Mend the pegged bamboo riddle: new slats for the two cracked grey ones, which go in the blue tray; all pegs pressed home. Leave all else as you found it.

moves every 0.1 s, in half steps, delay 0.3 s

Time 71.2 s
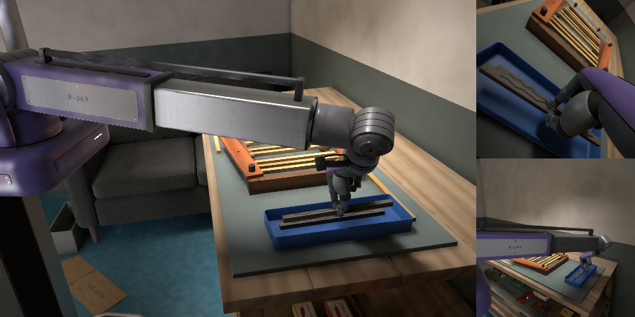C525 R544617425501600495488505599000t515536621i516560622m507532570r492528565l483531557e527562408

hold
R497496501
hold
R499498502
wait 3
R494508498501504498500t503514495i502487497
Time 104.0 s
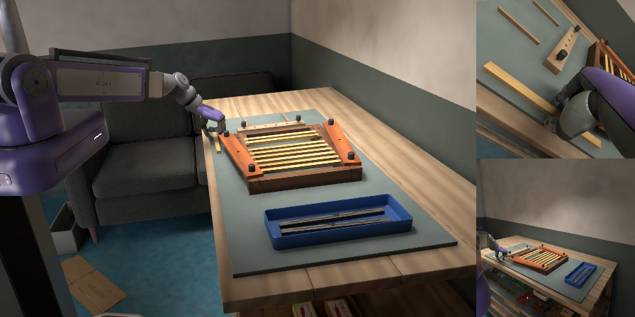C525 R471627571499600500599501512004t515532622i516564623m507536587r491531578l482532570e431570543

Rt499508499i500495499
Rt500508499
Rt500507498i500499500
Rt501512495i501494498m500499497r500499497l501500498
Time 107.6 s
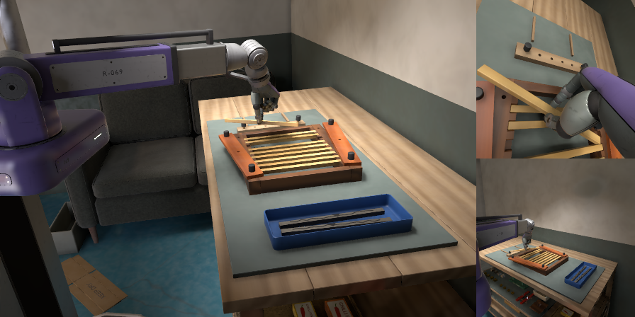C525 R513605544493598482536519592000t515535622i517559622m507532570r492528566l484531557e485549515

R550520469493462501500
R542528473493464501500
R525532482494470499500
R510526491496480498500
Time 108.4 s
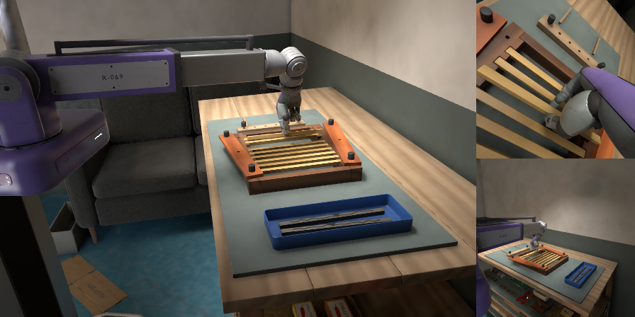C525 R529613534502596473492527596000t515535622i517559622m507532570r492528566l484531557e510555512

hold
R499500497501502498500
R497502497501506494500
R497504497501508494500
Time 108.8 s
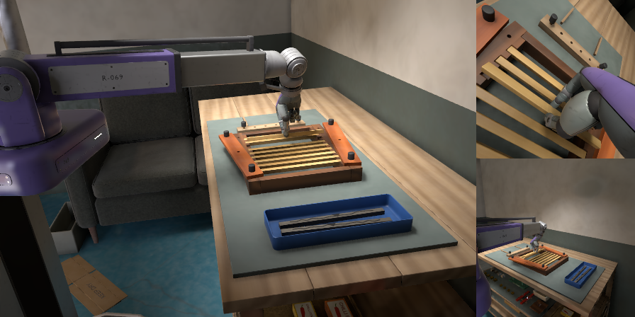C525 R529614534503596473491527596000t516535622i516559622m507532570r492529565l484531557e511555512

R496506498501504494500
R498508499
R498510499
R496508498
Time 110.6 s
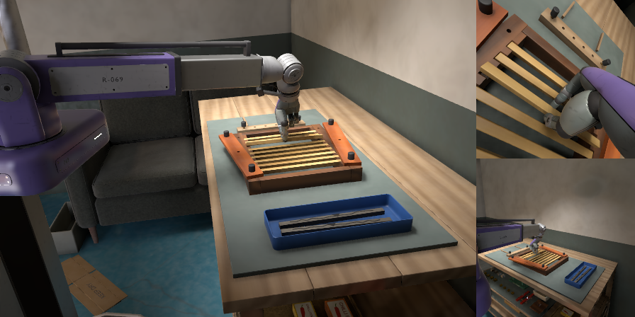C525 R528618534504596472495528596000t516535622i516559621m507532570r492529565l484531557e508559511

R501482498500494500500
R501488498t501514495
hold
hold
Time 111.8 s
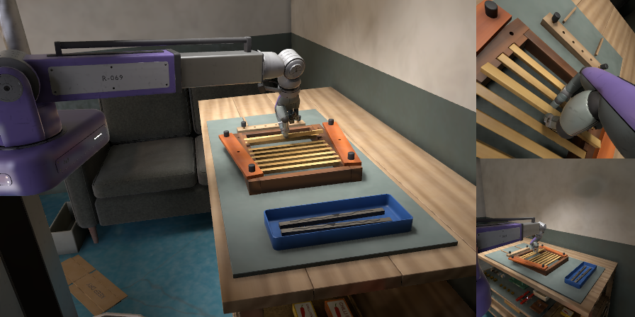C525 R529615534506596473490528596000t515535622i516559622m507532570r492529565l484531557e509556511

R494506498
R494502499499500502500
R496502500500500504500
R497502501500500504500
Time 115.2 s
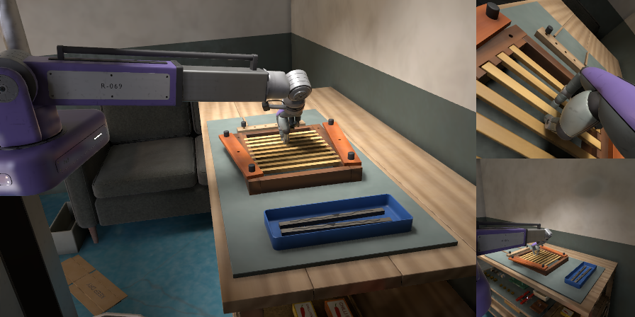C525 R529620535501600500489500599000t515533622i516559622m507532570r493529565l484531556e511566499

Ri500501501
Rt500496501
Rt500498501i499510502m499504517r499503513l498502514
Rt500499500i499507501
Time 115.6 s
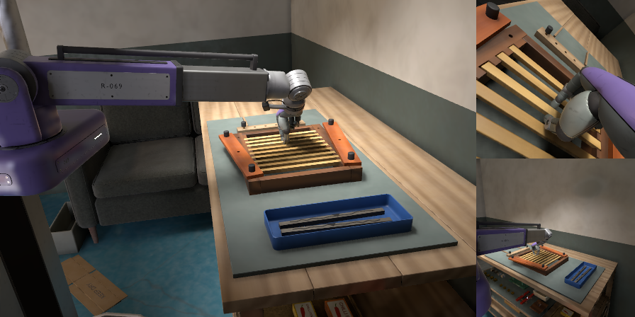C525 R529620535501600500489500599000t516532621i516560621m507532570r493529565l484531556e511566499

Rt500494501l499502512
Rt499492501i499506501m500502505r499501503l500500504
Rt499491501l500500502
Rt499490501i498508501
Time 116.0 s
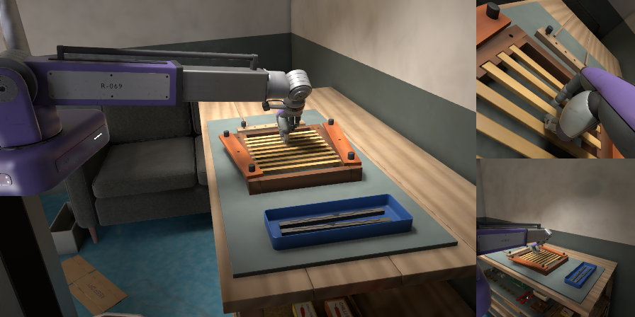C525 R529620534501600500489500599001t516534621i516563622m506535585r492531576l482532568e511566499

Ri498509501
R498486499t499485502i498514501
R498468499t499482502i498518501
R486444503t499481502i498519501
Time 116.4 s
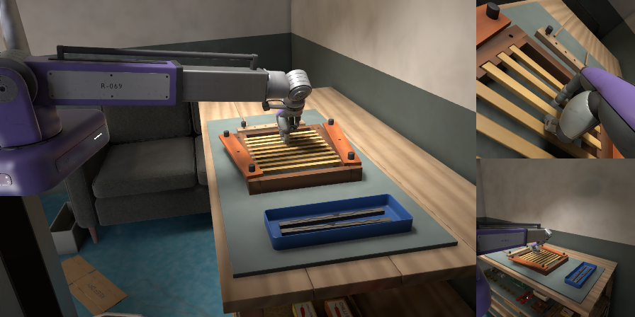C525 R528620534501600500489500599002t515532620i516562622m506536587r491531578l482532570e511566499

R471428507t500487501i499516500
R444430513t501502500i501499500
R421448521t501508500i501493500
R404470526
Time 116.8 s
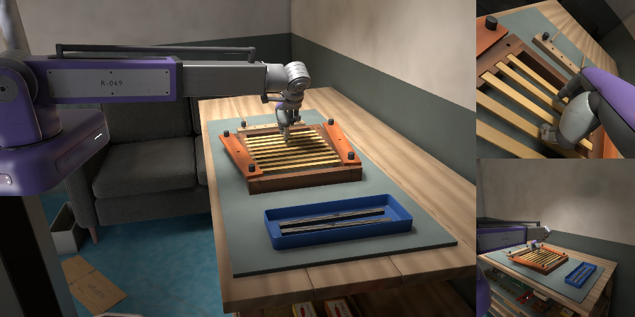C525 R527613535501600500489500599027t514515622i514579623m506537587r491532578l482532570e510561500

R399484528
R397494527
R397498527i500499500
R401504527
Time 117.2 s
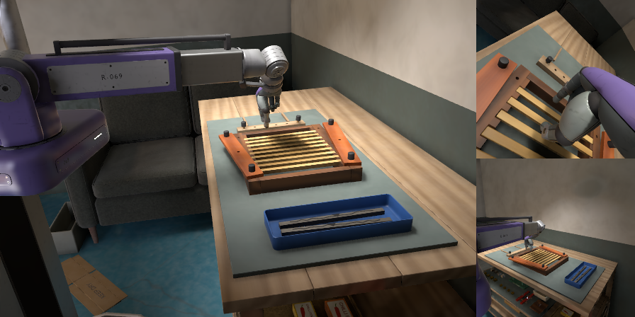C525 R511604540501600500489500599019t515521622i515574623m506537587r491532578l482532570e496552502

R406508525501498503500
R429514519
R453520513
R478516506
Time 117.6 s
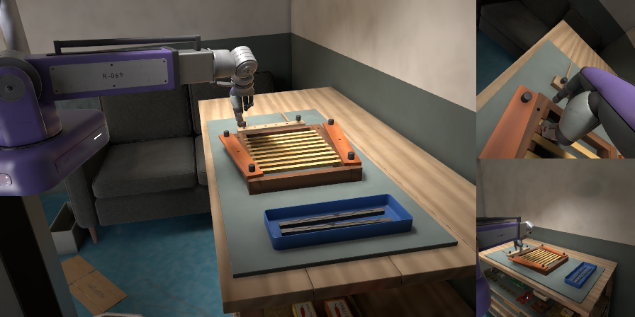C525 R491604545501600500489500599017t515522622i515573623m506537587r491532578l482532570e477552506

R491508501
hold
R499498497
hold
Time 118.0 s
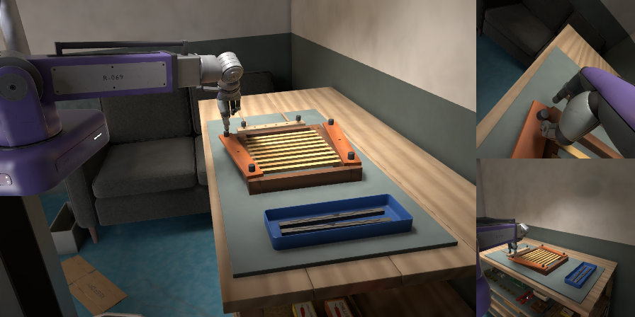C525 R483608548500600500488500599017t515522622i515573623m506537587r491532578l482532570e468555508

R499502497t500503500i500496500
R501514498t500506500i500493500
R500524500
R498528499t499506499i500494499
R499524497t500505499i501495499
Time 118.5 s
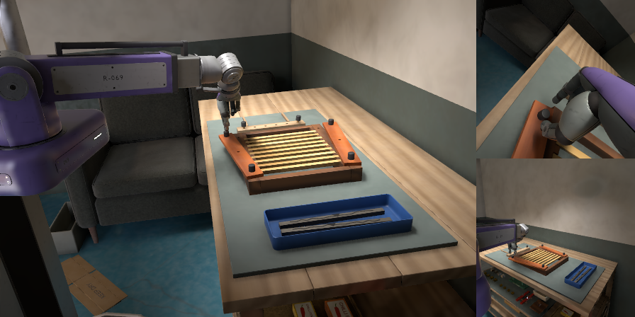C525 R483609548500600500488500599016t515523622i515571623m506537587r491532578l482532570e468555508

R499514497t500505500
Ri500501500
Rt500504500i499503501
Rt500505500
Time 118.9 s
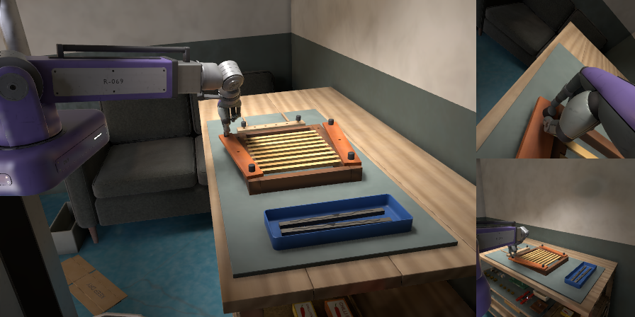C525 R483614548500600500488500599005t515530622i516563622m506537587r491532578l482532570e468559508

Rt500505499i500501500
Rt500502500i501497500
Rt500499500
Rt500505498i500498500m500500499l501500500
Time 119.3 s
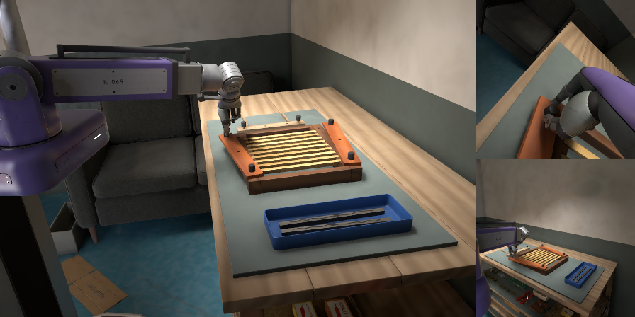C525 R483614548500600500488500599002t515534622i515566623m506537587r491532578l482532570e468560508

Rt502514495i501490498m500498496r500499496l501500497
Rt503523490i503482495l502499496
Rt503522490i503480494m500498496r500499496
Rt503523490i503478493m501498496r500499496l502500496
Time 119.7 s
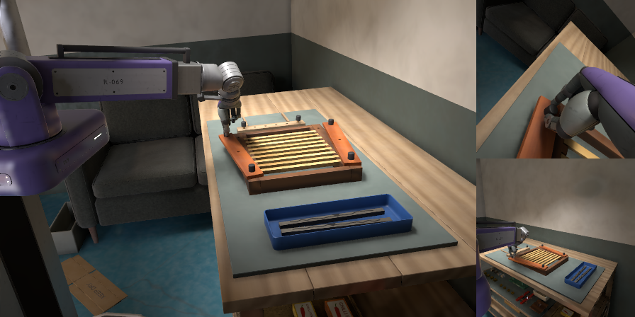C525 R483614548500600500488500599001t515535622i516564623m506537587r491531578l482532570e468560508

Rt503522491m501498496r500499496l502500496
R500496496506500501500m500499496r500499496
R501492492516500503500m500499496r500499496l501499496
R502488490520500504500m500499496r500499496l500499496
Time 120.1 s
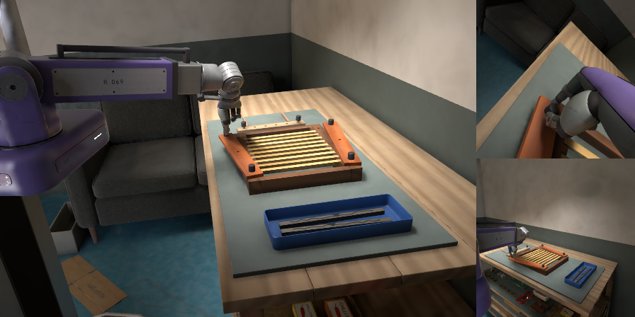C525 R483614548500600500488500599000t515537621i515564622m507534582r491530574l483531565e468560508

R501482492520500504500m500499496r500499496
R500478496514500502500m500499496r500499496l500500498
R499476497m500499496r500500496l500501498
R506482501m500499496r500500496
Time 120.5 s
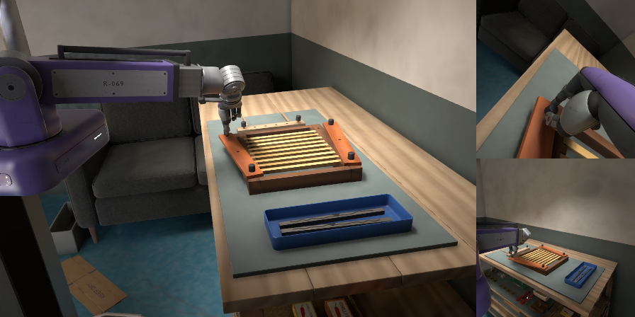C525 R483613547498599510488490599000t515537622i515564622m507533577r492529570l484530560e469561504

R518490503
R531498505m500500497r500500497
R535498504
R535498504
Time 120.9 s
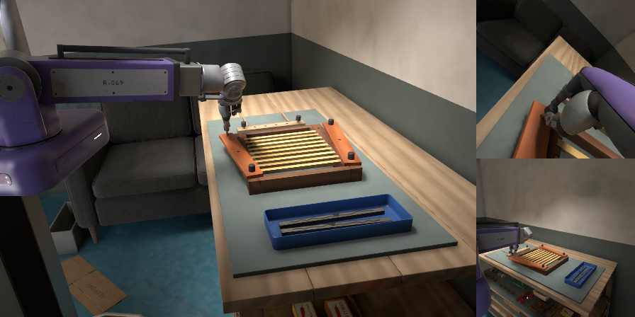C525 R484609547498599515488485598000t515537622i515564622m507532573r492529566l483531557e469559502

R531498505
R521498502
hold
hold
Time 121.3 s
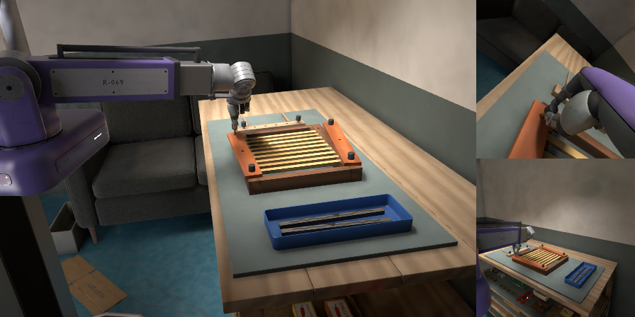C525 R491609548497599515488485598000t516537622i515564622m507532571r492529565l483531557e476559503

hold
R501500498
R503502499
R503506499
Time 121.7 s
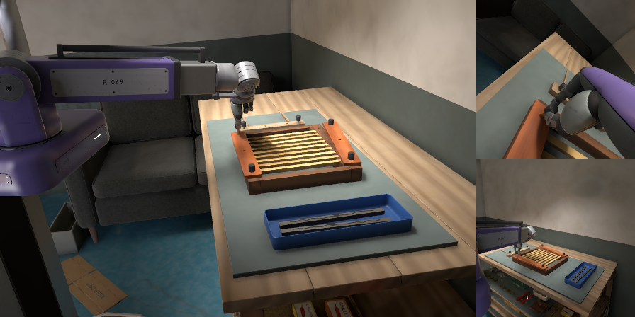C525 R493609549498599514488485598000t516537622i515564622m507532570r492529565l483531557e478559504

R501508498501500498500
R496508498501500494500
R492506499499500487500
R492508499501500483500
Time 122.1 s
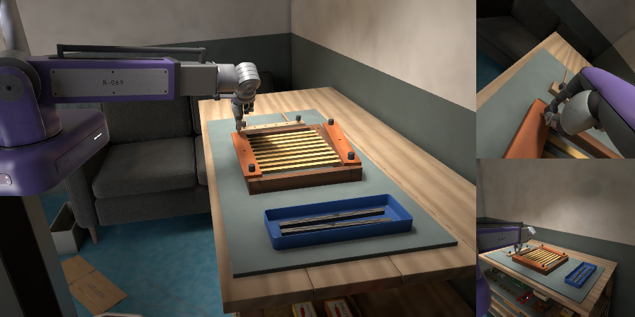C525 R493610549498599515488485598000t516537622i515564622m507532570r492529565l483531557e479560504

R503500499500500504500
hold
hold
hold
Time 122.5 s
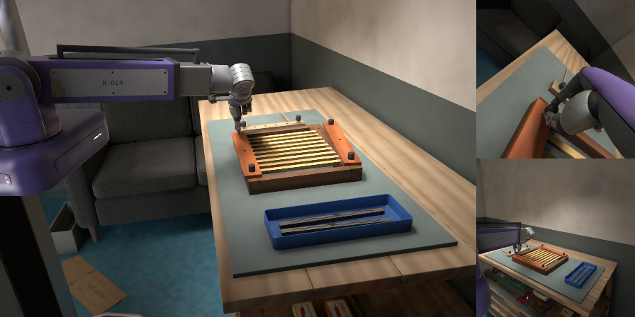C525 R492610549505599515487486598000t516538622i515564622m507532570r492529565l483531557e475560504

hold
hold
R501498498
R501496498
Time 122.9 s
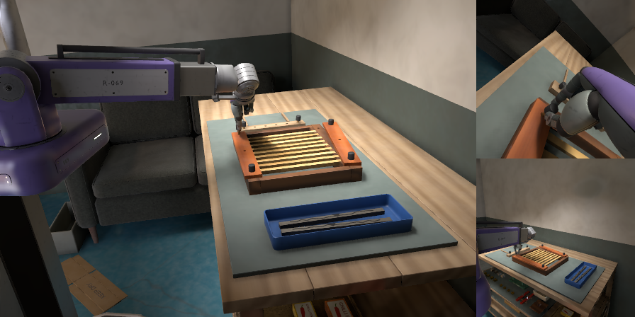C525 R493610549500599515488485598000t516537622i515564622m507532570r492529565l483531557e478560504

hold
hold
Rt502521490m500501499r500500498
hold
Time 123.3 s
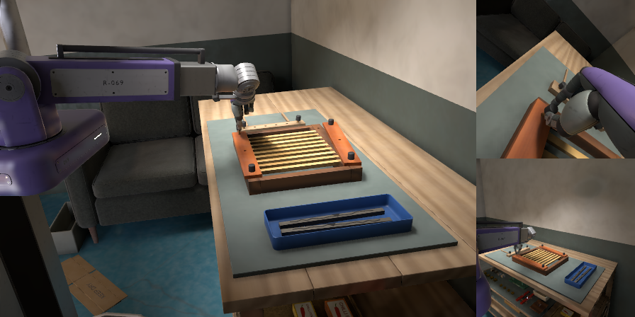C525 R494610549500599515488486598000t516537622i515564622m507532570r492529565l483531557e478560504

hold
R496498498
R494498498
R492502499
R494506499497500497500
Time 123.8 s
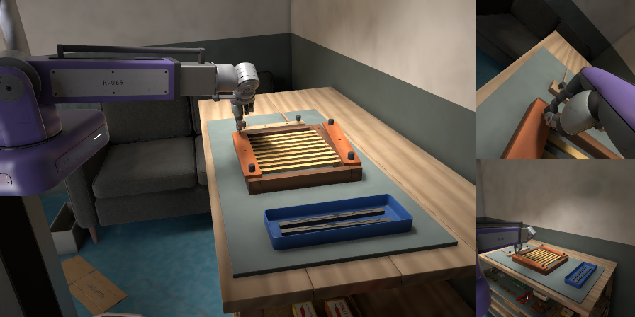C525 R494610549500599515488485598000t516537622i515564622m507533570r492528565l483531557e478560504

R496506500
hold
R501498498502500501500
hold
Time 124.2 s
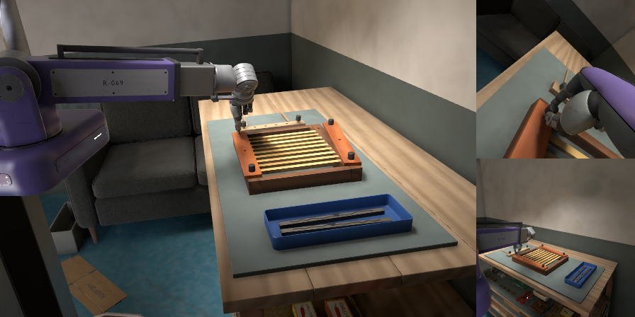C525 R493610549501599514488486598000t515538622i515564622m507533570r492528565l483531557e477560504

hold
hold
hold
hold
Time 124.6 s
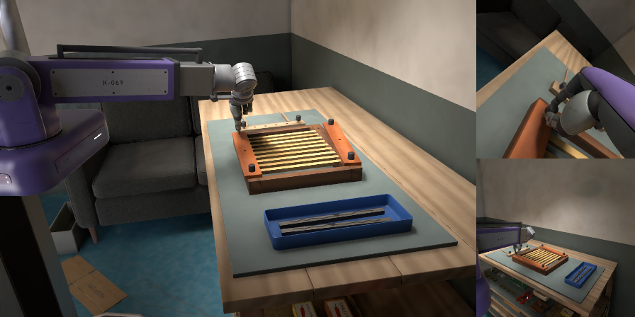C525 R493610549501599514488486598000t515538621i515564622m507533570r492528565l483531557e477560504

R498496499499500502500
R498494499
hold
R499496497
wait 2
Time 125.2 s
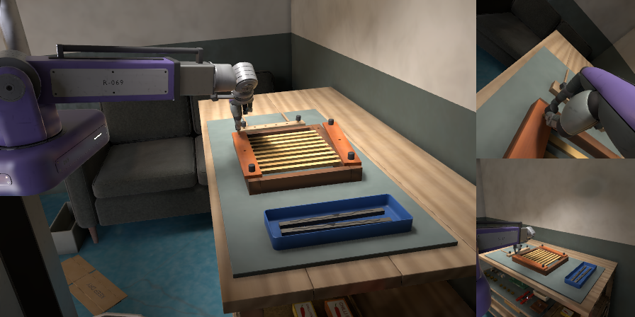C525 R493610549500599514488486598000t515538621i515564622m507533570r492528565l483531557e477560504

hold
hold
R494502498
R494504498501500503500
R499508497501500509500
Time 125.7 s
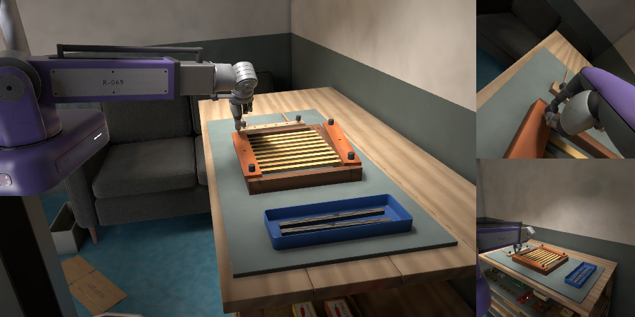C525 R493610549500599514488486598000t515538621i515564622m507533570r492528565l483531557e477560504

R503506497500500511500
hold
hold
hold
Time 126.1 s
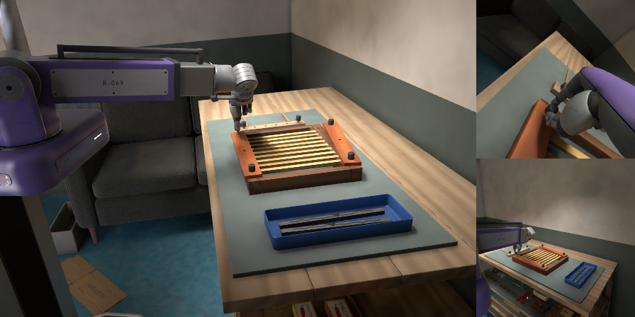C525 R492611549498599514489486598000t515538621i515564622m507533570r492528565l483531557e478561504

Rt503527486i505470489
Rt504529485i506468488
R500502500
R498506499i505468487
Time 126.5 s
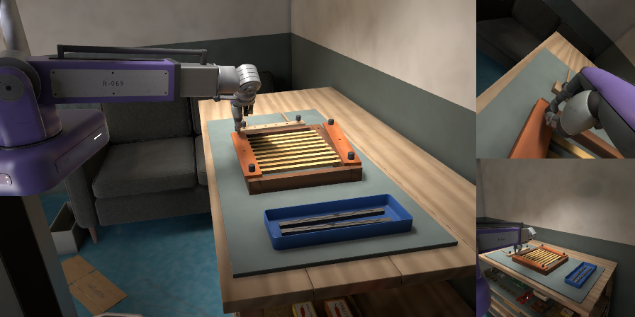C525 R492611549495599514489486598000t515538621i515564622m507533570r492528565l483531557e479561504

R498510499
R498510499
R500514500
R500516500
